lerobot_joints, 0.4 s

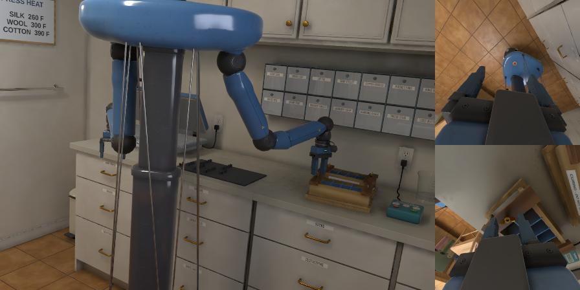R joints 57 25 84 0 -109 -97, 353 -636 121, 0 0 -100, 64 -77 0, 44. L joints 30 -14 127 0 -113 -15, 300 342 92, 0 0 -100, 26 -97 0, 94. Torso joints 824. Base. Camera -1497 -399 591, 97 13 -21, 15 -99 9
{"right_j1.pos": 57.0, "right_j2.pos": 25.2, "right_j3.pos": 83.8, "right_j4.pos": -0.1, "right_j5.pos": -109.0, "right_j6.pos": -96.5, "right_grip.pos": 47, "left_j1.pos": 30.0, "left_j2.pos": -14.2, "left_j3.pos": 126.8, "left_j4.pos": 0.0, "left_j5.pos": -112.7, "left_j6.pos": -15.0, "left_grip.pos": 100, "t1.pos": 823.8, "forward.pos": 0.0, "left.pos": 0.0, "turn_left.pos": 0.0}

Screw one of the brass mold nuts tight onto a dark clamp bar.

{"right_j1.pos": 57.0, "right_j2.pos": 25.2, "right_j3.pos": 83.7, "right_j4.pos": 0.0, "right_j5.pos": -108.9, "right_j6.pos": -147.3, "right_grip.pos": 47, "left_j1.pos": 30.0, "left_j2.pos": -14.2, "left_j3.pos": 126.8, "left_j4.pos": 0.0, "left_j5.pos": -112.7, "left_j6.pos": -15.0, "left_grip.pos": 100, "t1.pos": 823.8, "forward.pos": 0.0, "left.pos": 0.0, "turn_left.pos": 0.0}
